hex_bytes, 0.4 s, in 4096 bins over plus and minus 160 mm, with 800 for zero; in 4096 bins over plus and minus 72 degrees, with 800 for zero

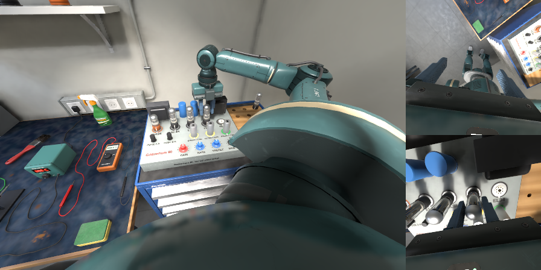R 16 334 488, 0 100 1, 97 0 25, 36. L -343 -30 25, 0 100 0, 65 0 76, 110. Base. Head -49 44. Camera 460, 0 70 71, 100 0 0

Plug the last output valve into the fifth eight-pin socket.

803800722800800800962800800800800800800000800800800800800
